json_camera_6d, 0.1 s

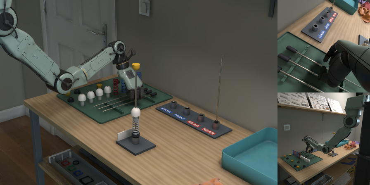R -25 22 2192, -5 75 65, 62 54 -57, 7, tips 22 37 128, 24 75 130, 8 52 89, -13 48 80. Base. Camera 947, 1 -92 -40
{"arm": {"position": [-0.025, 0.022, 2.192], "rotation": [0.782, -0.380, 0.493, 0.621, 0.535, -0.573], "gripper": 0.007, "thumb": [0.022, 0.037, 0.128], "index": [0.024, 0.075, 0.130], "middle": [0.008, 0.052, 0.089], "ring": [-0.013, 0.048, 0.080]}, "base": [0.000, 0.000, 0.000]}

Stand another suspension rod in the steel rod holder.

{"arm": {"position": [-0.025, 0.028, 2.195], "rotation": [0.782, -0.380, 0.494, 0.622, 0.535, -0.572], "gripper": 0.007, "thumb": [0.022, 0.036, 0.128], "index": [0.024, 0.075, 0.130], "middle": [0.008, 0.052, 0.089], "ring": [-0.014, 0.048, 0.079]}, "base": [0.000, 0.000, 0.000]}
